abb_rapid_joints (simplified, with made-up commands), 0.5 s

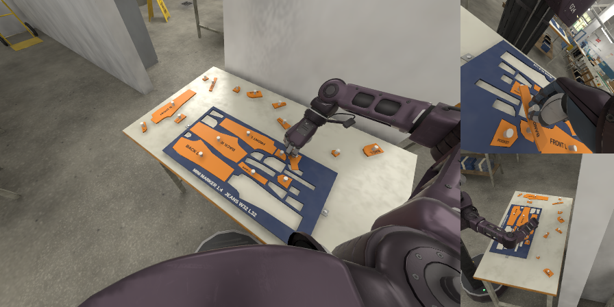R joints 83 68 -97 98 123 -81 -100, 380 -263 884, 0 0 -100, -54 84 0, 5, tips 12 29 105, 21 47 106, 5 47 105, -8 34 52, -17 33 47. Torso joints 637. Base. Camera 119 -13 1344, 53 -7 -85, -14 -99 0
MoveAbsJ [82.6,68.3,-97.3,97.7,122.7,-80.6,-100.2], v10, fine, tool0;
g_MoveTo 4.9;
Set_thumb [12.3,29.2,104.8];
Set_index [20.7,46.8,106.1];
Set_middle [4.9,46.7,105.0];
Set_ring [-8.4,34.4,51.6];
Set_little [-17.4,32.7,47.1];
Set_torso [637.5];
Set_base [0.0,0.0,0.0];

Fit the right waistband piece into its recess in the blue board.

MoveAbsJ [98.8,42.9,-125.2,96.7,127.6,-79.6,-126.1], v300, fine, tool0;
g_MoveTo 0.0;
Set_thumb [13.1,34.1,103.7];
Set_index [19.8,43.6,105.1];
Set_middle [4.9,44.8,104.1];
Set_ring [-8.5,34.6,51.4];
Set_little [-17.0,32.7,47.0];
Set_base [0.1,0.1,0.0];
